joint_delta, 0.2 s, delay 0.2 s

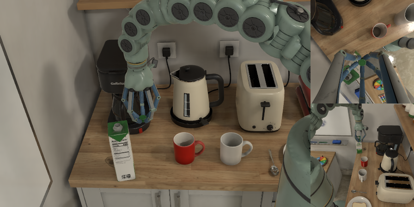R joints -7 21 -7 11 7 23 -125, 592 168 240, 2 0 -100, -79 61 -1, 22, tips 0 -16 191, 15 -5 191, 10 14 191, -10 14 192, -17 -5 191. Torso joints 413. Camera -218 705 1011, 65 -47 -60, -63 -77 -8

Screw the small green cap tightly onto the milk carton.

R446543513409461582335485t500515494i480507492m488483491r513482491l519506492
